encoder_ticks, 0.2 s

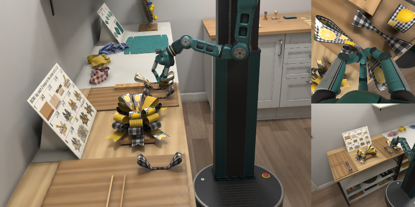R joints 108 -3 108 20 -46 157, -10 -419 951, -1 -37 -93, 2 93 -37, 0, tips 0 1 147, 10 6 154, -10 6 153. Torso joints 812. Base. Camera 1732 -389 1633, -91 -3 -42, 0 100 -7
3276,2017,3275,2281,1524,3839,0,0,1,147,10,6,154,-10,6,153,812,0,0,2048

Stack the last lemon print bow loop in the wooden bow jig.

3264,2031,3307,2267,1480,3860,18,0,12,140,-17,-10,132,17,-10,132,812,0,0,2048
